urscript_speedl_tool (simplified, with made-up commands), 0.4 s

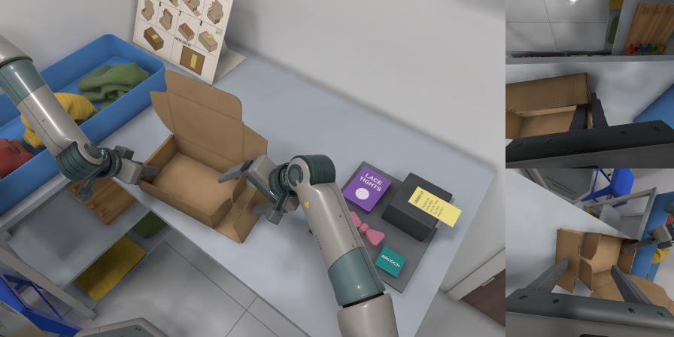R -49 739 466, -55 77 33, -66 -64 39, 105. L -300 796 585, 29 82 50, -86 0 51, 9. Base. Camera 828, -2 81 59, 100 3 0

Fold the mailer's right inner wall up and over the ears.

right: speedl(in_tool([-0.001, -0.086, 0.000, -0.22, -0.01, 0.00]), a=5)
right: rq_move(45)
left: speedl(in_tool([0.000, -0.001, 0.000, 0.00, 0.00, 0.00]), a=5)
left: rq_move(255)
set_base([0.000, 0.000, 0.000])
